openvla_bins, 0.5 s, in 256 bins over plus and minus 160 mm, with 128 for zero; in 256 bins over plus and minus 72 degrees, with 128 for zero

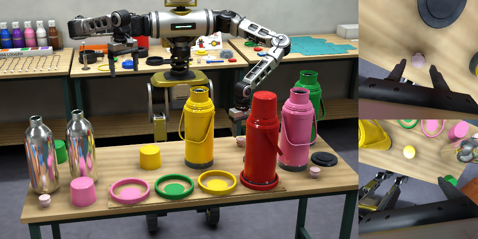R -219 -195 1811, 2 92 40, -77 27 -57, 97. L 280 60 2056, 1 91 41, -89 20 -41, 60. Base. Camera 973, -1 -91 -41

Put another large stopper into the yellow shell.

128 128 128 128 128 128 224 128 145 135 128 128 128 47 128 128 128
